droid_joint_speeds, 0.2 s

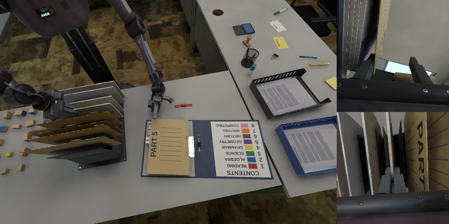R joints 96 51 -106 105 -62 14 79, 467 -146 1008, -3 35 -94, 92 -36 -16, 4. L joints 15 18 -29 45 -12 44 -62, 609 149 820, 81 -58 2, 11 19 98, 65. Torso joints 819. Base. Camera 982 62 1616, -41 20 -89, 52 85 -5

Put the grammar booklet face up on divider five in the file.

[0.14, 0.03, 0.11, 0.03, -0.16, 0.13, 0.05, 1.00, -0.06, 0.11, -0.12, 0.13, -0.10, 0.06, 0.00, 0.41, 0.000, 0.000, 0.000, 0.00]
